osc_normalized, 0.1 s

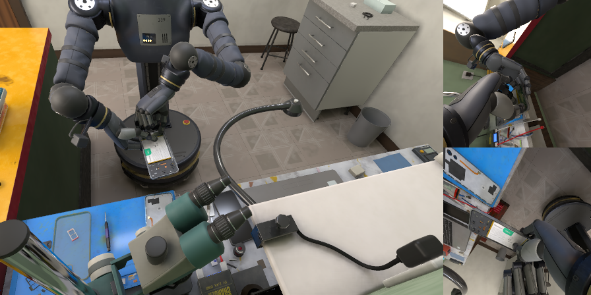R 610 -81 891, 7 99 -14, -4 -14 -99, 0, tips 17 51 120, 22 66 128, 7 66 128, -11 69 119, -31 65 111. L 585 -75 896, 32 6 -95, -17 99 0, 17, tips 15 -31 124, 22 -82 127, 6 -44 74, -10 -40 66, -21 -39 60. Camera 1109 -124 1427, -59 31 -74, 31 94 14

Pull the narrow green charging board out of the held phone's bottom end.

[0.000, 0.000, 0.000, 0.000, 0.000, 0.000, 1.00, 0.000, 0.000, 0.000, 0.000, 0.000, 0.000, 0.000, 0.000, 0.000, 0.000, 0.000, 0.000, 0.000, 0.000, 0.000, 0.001, 0.004, -0.003, -0.009, 0.003, 0.000, 0.96, 0.000, 0.000, 0.000, 0.000, 0.000, 0.000, 0.000, 0.000, 0.000, 0.000, 0.000, 0.000, 0.000, 0.000, 0.000]
